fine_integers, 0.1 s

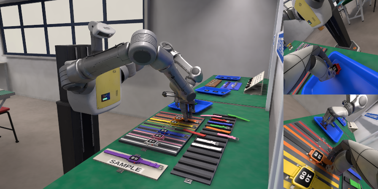R 517 169 19, 12 3 -99, 4 100 3, 16, tips 16 35 134, 26 66 135, 7 67 135, -11 47 60. L 400 390 18, -1 0 -100, 56 83 -1, 6, tips 16 -35 134, 17 -67 136, 7 -47 80, -11 -44 72. Base. Camera 851 -956 444, -47 85 -24, 88 48 -1
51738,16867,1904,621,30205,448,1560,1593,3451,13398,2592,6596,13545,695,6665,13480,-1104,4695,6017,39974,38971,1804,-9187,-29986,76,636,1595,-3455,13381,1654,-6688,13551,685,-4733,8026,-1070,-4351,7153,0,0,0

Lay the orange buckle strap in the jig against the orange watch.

51741,16937,1708,615,30202,433,1561,1593,3354,13397,2596,6593,13544,696,6717,13530,-1102,4632,6027,40040,39157,1691,-9185,-29995,7,787,1559,-3245,13434,1607,-6965,13549,697,-4714,8023,-1071,-4369,7174,-8,4,0
